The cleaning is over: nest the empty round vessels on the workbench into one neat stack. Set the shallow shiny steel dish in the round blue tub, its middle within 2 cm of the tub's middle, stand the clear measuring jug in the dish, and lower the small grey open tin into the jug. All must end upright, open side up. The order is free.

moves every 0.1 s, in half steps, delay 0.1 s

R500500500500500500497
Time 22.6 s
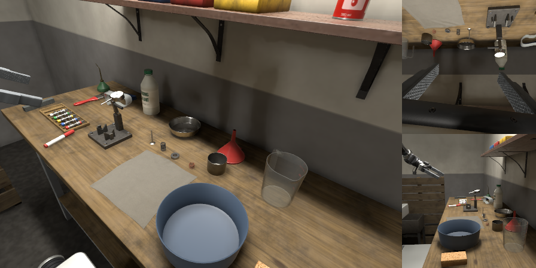C533 R393560390562550560436488576128e393479287

R510506505501504504500
R525512512505510509493
R547524524509518516500
R567532533513526523494
R579538541515530527500
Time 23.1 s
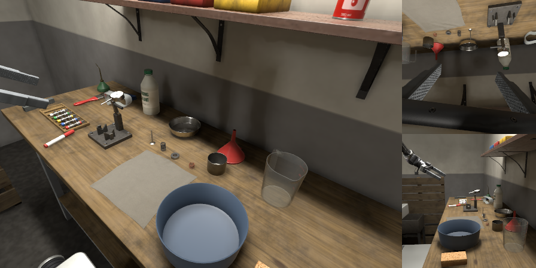C533 R399563393563552557444481580112e392479289

R585540544516532532494
R585540544516534532500
R582538544517534533495
R579536547516534532500
R575534548516534532494
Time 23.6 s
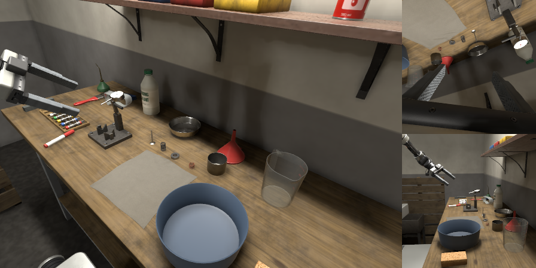C533 R414570401564560549468463587101e391480296

R572534548516534532500
R569532550517534530495
R568532552517534530500
R565532555519534532495
R563532556519534532500
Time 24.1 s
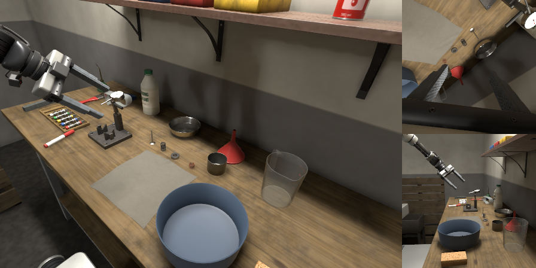C533 R429578412560569541500449586085e390482307

R560532556519534532494
R557534559516532532500
R556536560516532532495
R553538563516534532500
R550542565517534530494
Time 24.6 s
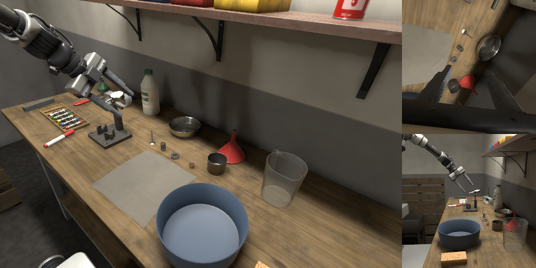C533 R441585424553577535533443575074e393487321

R550544568517534530500
R549548570519534532493
R548552572519534532500
R546556575519534532494
R544562576517532530500
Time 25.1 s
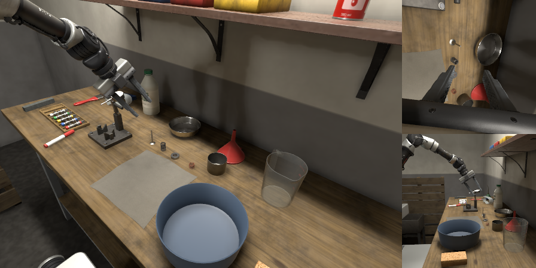C533 R452594438543584533563446556055e400496336

R544566579517532530492
R544572579517534530500
R544578582519534532493
R542582584519534532500
R541586585517532530496
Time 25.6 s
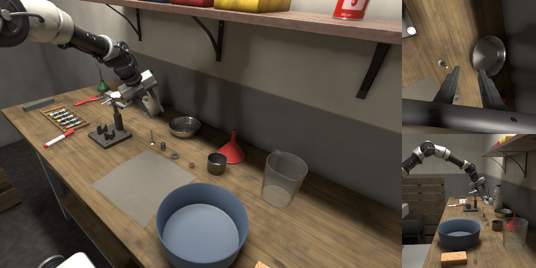C533 R461609455532589534585457532040e412511351

R537578575515528527500
R529566560512522522500
R520542539509514513500
R509522522507508507500
hold
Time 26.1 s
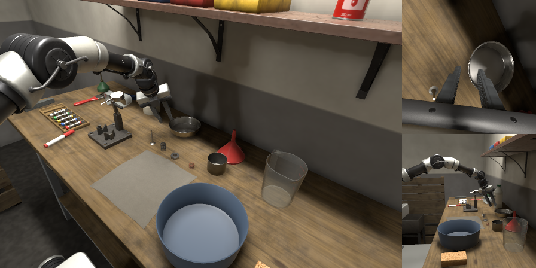C533 R467623468523590537595470513036e422532362

hold
hold
R501502501
R505518509
R509536516
R515554522
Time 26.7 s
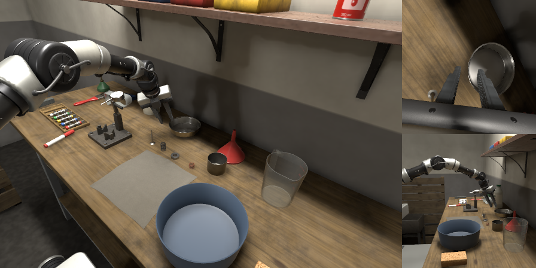C533 R468624469523590538595471512036e423534363

R516560523
R515554522
R511542517
R505526511
hold
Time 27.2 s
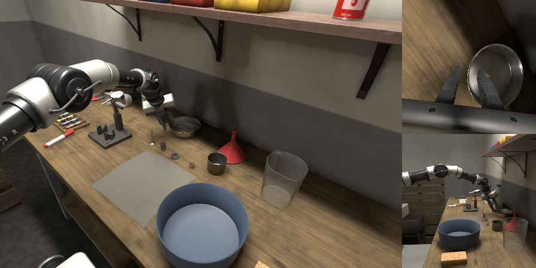C533 R471635473523590537595471512036e425547367

hold
R500500500500500500464
hold
hold
hold
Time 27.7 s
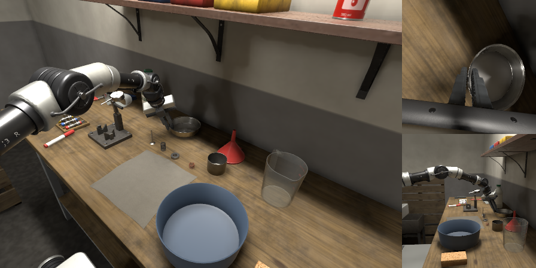C533 R471636474523590537595471512006e426550367

hold
hold
hold
R500500500
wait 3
R500478497
R502454490
R505430465500504500500
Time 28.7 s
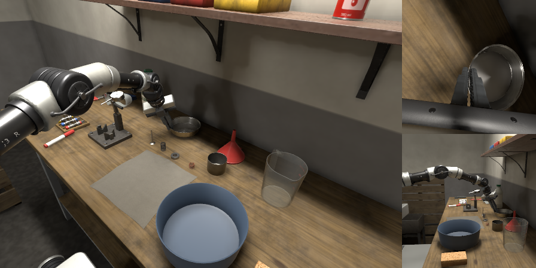C533 R471636474523590537595471512006e426549367

R512422434500508497500
R517428402500512494500
R522440380499516496500e472360438
R524452371499518496500
R524456368497518497500
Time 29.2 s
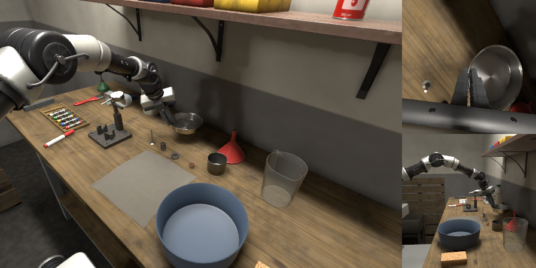C533 R473622460526590536595470507006e424526358

R526460366499518496500
R527460365499516496500
R527464365499516496500
R526466366497518497500
R527470365497518497500
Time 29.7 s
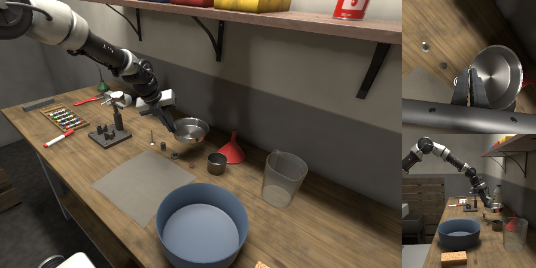C533 R478614433532589533595468495006e419505344

R526474364497518497500
R526478364499518496500
R526482364499518496500
R526488364499518496500
R526492361499516496500
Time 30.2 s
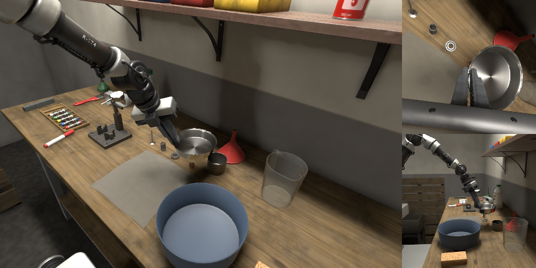C533 R484609405537589528593466483006e414493329

R526496361499516496500
R526500361497518497500
R526502361497518497500
R526502364497518497500
R524502365499516496500
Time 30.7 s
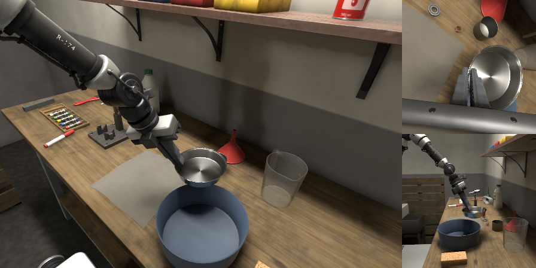C533 R489608376542588522589464472006e411486316

R523502372499516496500
R521502393500514497500
R515502420499510499500
R510500452499506499500
hold
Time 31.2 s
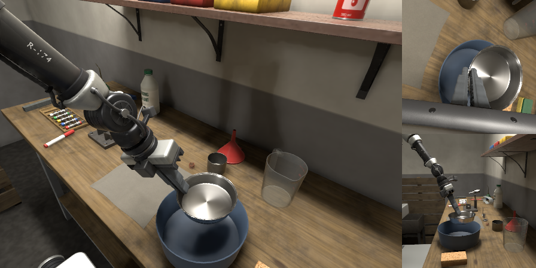C533 R494609351545587518585463463006e410483307

hold
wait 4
R503498500
hold
hold
hold
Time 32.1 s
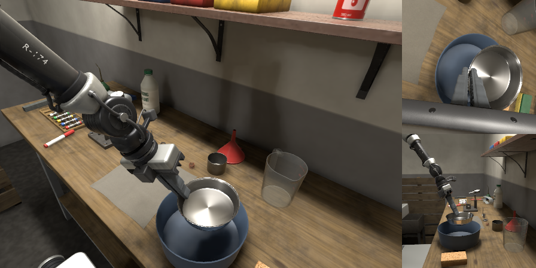C533 R494609349546587517585463462006e410483306

R499518501500500503500
R497540503498500507500
R497566503498500507500
R499582501
R499588499
R499586499500500500500
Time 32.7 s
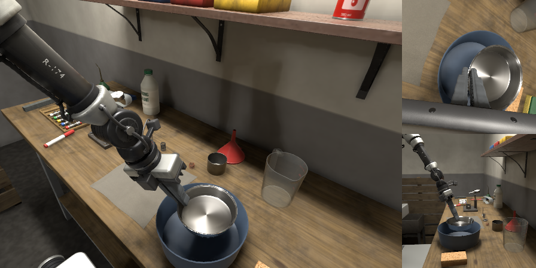C533 R494618349542589517586466462006e416485311

R500570497
R500554497
R499536499
R500526500
R500516500
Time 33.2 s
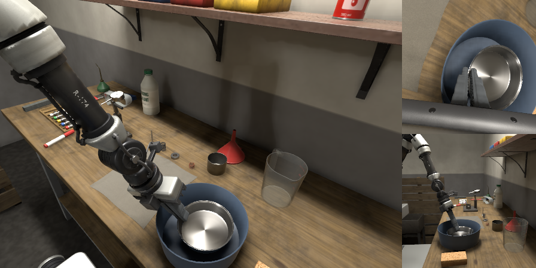C533 R494633349542589517586467462006e424492321

R501508499500500500513
R501502499
hold
hold
hold
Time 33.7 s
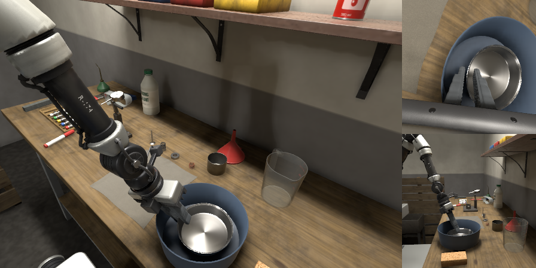C533 R494635349542589517586467462019e426493323

hold
hold
hold
R499500499
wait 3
R494478503
R491452505
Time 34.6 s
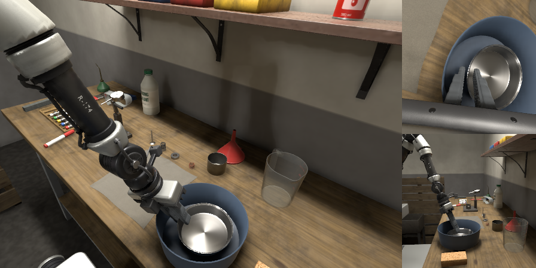C533 R494635349542589517586467462019e426493323

R487420507
R486404508
R494394514501504501500
R512392522503506503504
R544406535507510504500e484486463
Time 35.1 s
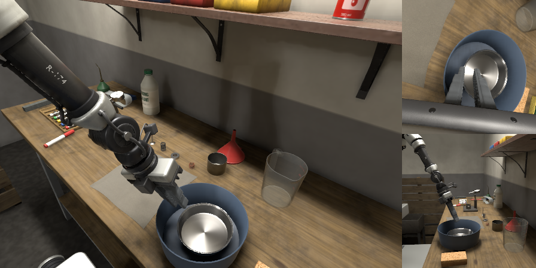C533 R492617351542589517586467461019e416486313

R576426546510514505503e519502494
R600448557512518507500e547518521
R613464562512518507504
R620474563515518508500
R621480565514518506503
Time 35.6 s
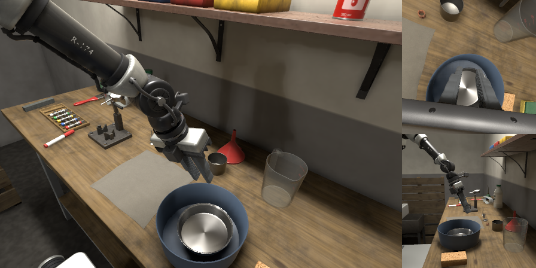C533 R511604362539590519582475449030e422488312

R621484565514520506500
R619484566514520506503
R621486565514518506500
R621484565514518506503
R618486562514518506500
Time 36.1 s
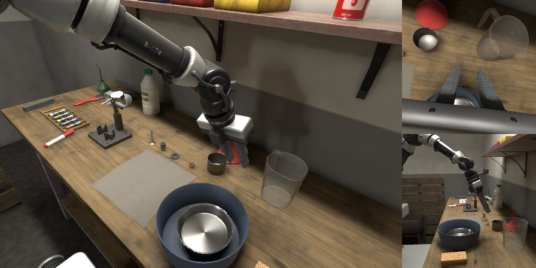C533 R534601375537590522576484437039e436497320

R611486560514518506500
R592488551513514505500
R569490539510510502500
R542492524
hold
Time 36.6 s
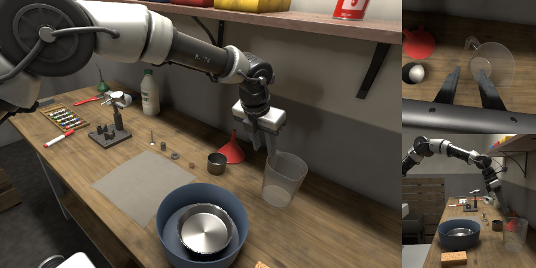C533 R553598385536590525569492428039e452513327

hold
hold
hold
R511520506500506500500
R521540513500510500500
R529560519500510500500
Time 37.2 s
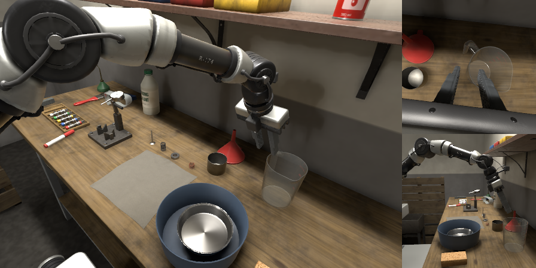C533 R555598386537590525569493428039e454515328

R530562521
R526556516500504500500
R522546512
R512530507
hold
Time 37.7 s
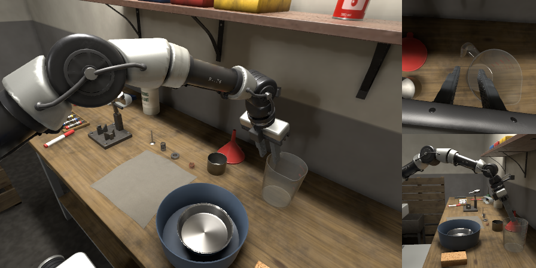C533 R561610390537590523565493424039e459526332

R501504501501500499500
R500502500501500499461
hold
R500500500
hold
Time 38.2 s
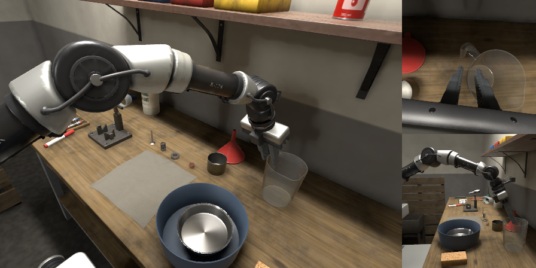C533 R561612390538590524565493424015e460527332

hold
hold
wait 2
R500478500
R496454498
R482422489
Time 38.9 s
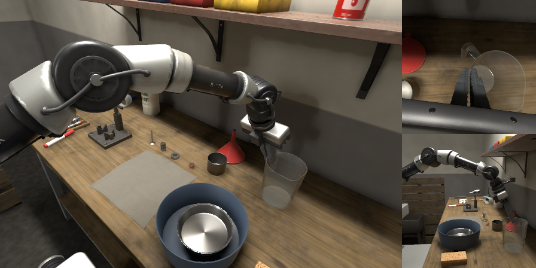C533 R561612390537590524565493424006e460527332

R464408476
R443404463
R425412452
R410426445
R402438439
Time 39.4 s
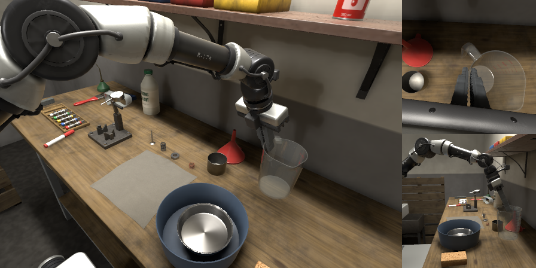C533 R554595385538589524565493424006e451512327

R393454436
R391466433499502501500
R389480431
R389488431
R388496433
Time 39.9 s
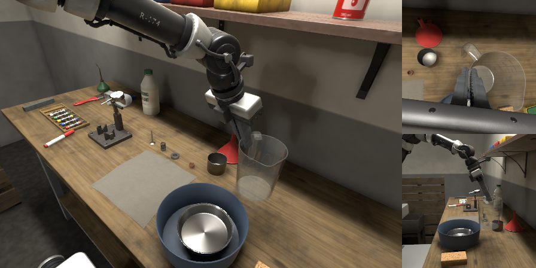C533 R532585372538589524564493424006e432493316

R388500433
R389502434
R396504436
R414504449
R435504462
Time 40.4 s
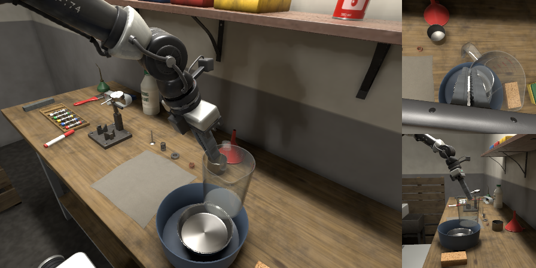C533 R509585358538589524564493423006e414482301

R461502479
hold
hold
hold
hold
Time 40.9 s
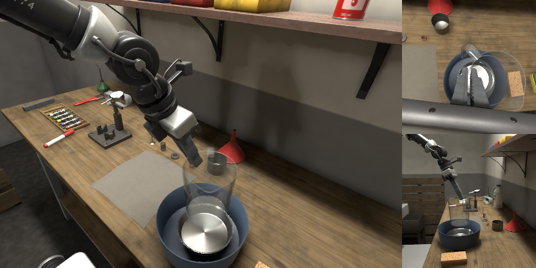C533 R501585353538590523564493424006e408480295

R501524499
R501550499499502501500
R500580500
R500592500
R500586500
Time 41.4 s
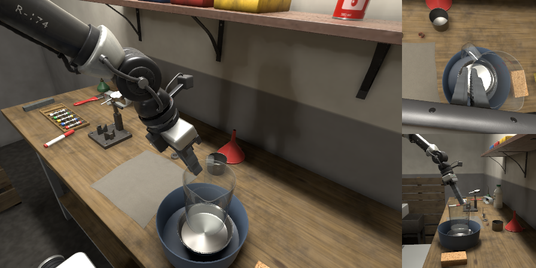C533 R501594353537590523564493423006e411481298

R500572497
R500552497
R499536499
R500520500
R500512500500500500528
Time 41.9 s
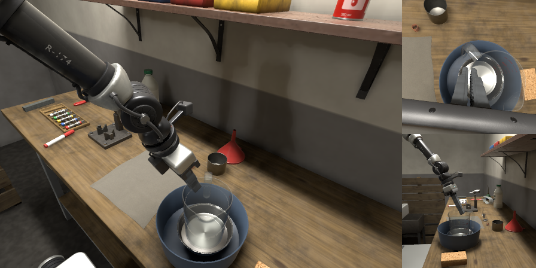C533 R501607353537590523563493423006e417484304

hold
hold
hold
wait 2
R499474501
R498448504
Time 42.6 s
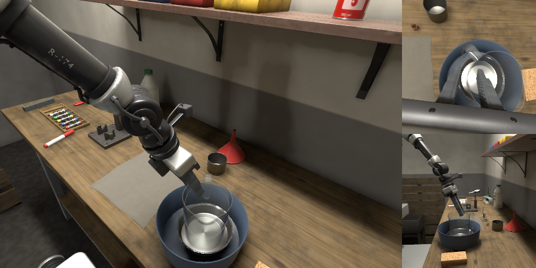C533 R501608353537590523563493423034e418484305

R499420520503504503500
R502416537505512509500
R506436565509522516500
R510464587513532520500e514514547
R515498595515536525500
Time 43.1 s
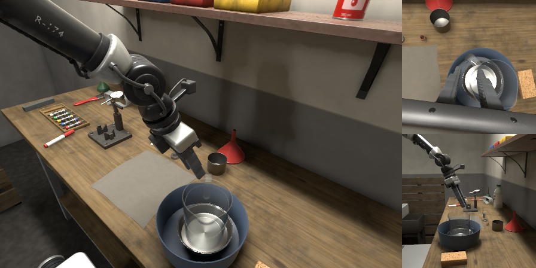C533 R501594358535591523559498420034e414482302

R521522593516538526500
R528540583518538525500
R533550576518538525500
R536560573518538525500
R537564569519538526500
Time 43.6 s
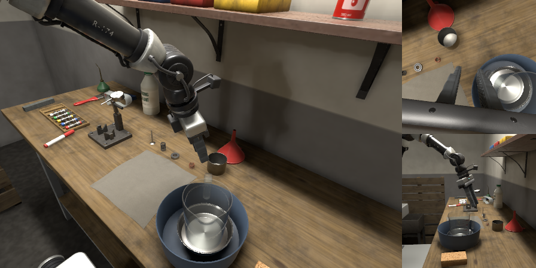C533 R506598377525593525534516407034e423489317

R540570566519538526500
R542572565518538525500
R542576562518538525500
R540574558518536522500
R534562548515530519500
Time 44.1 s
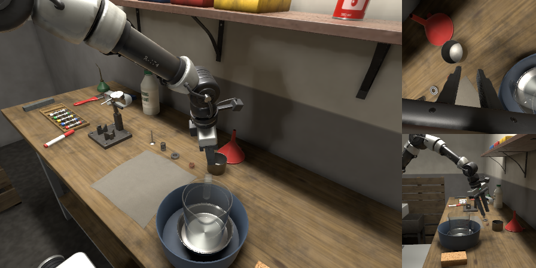C533 R514612391515594531504531405034e437503329

R527546538512522513500
R516526523507514507500
hold
hold
hold
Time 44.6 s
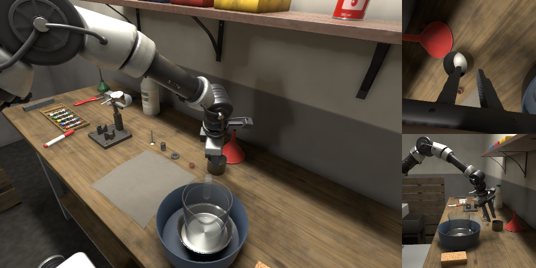C533 R519622398511593536485537408034e445512333

hold
R501518507
R505536514
R506556521
R508560523
R505554520
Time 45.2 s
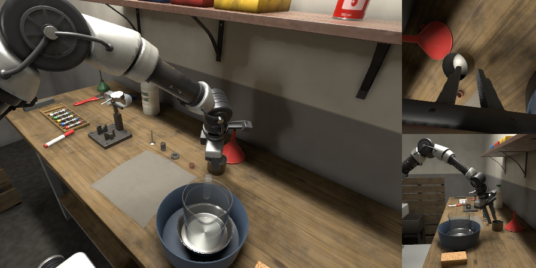C533 R520628400511593536485537408034e448517336

R505542517
R504526510
R501512504
hold
R500500500501498501466
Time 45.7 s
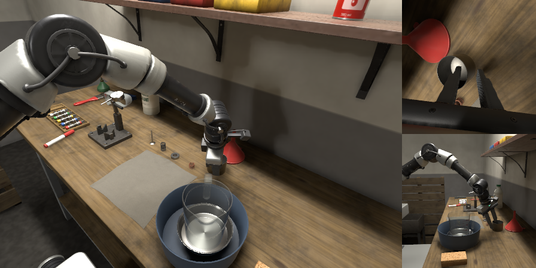C533 R520634403511593536485537408034e450521338

hold
R500500500
R499500501500500500500
hold
hold
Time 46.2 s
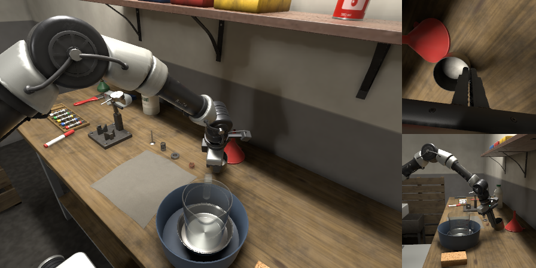C533 R520635403511593536486537408004e450521338

hold
R499476499
R497448494
R492416483496504501500
R487398466493506504500
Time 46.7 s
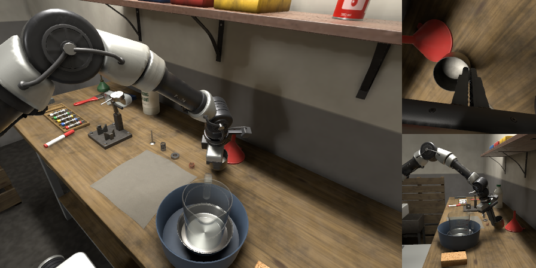C533 R520630403511593536486537408004e449519337

R479388448489508505500
R473384433487510507500
R469386423484512507500
R469390414483514508500
R469402403481514509500
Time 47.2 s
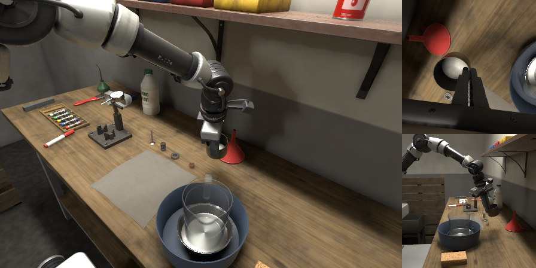C533 R515607391510595528478530407004e439506332

R470412391481514509500
R473430380481514509500
R475444370481514509500
R478462362481514509500
R482474358481514509500
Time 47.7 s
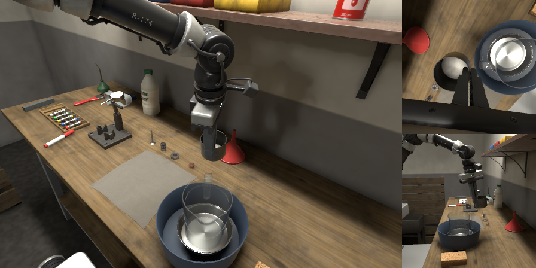C533 R510591367506599515468516407004e430495322

R485486358481514509500
R488494364483512508500e484482471
R488498385487510507500
R490500416490508504500
R495500450
